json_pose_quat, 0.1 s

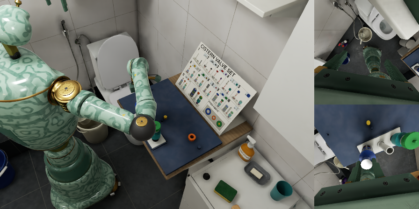R 296 -387 188, 1 -1 -100, -65 -76 0, 31. L 477 246 392, 0 0 -100, 0 -100 0, 110. Base. Camera -319 -826 1115, 53 30 -79, 50 -87 1
{"right": {"position": [0.296, -0.387, 0.188], "rotation": [0.002, 0.939, -0.343, 0.004], "gripper": 0.031}, "left": {"position": [0.477, 0.246, 0.392], "rotation": [0.001, 1.000, 0.000, 0.001], "gripper": 0.110}, "base": [0.000, 0.000, 0.000]}

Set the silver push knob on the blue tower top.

{"right": {"position": [0.293, -0.387, 0.186], "rotation": [0.003, 0.940, -0.342, 0.002], "gripper": 0.026}, "left": {"position": [0.478, 0.246, 0.392]}}
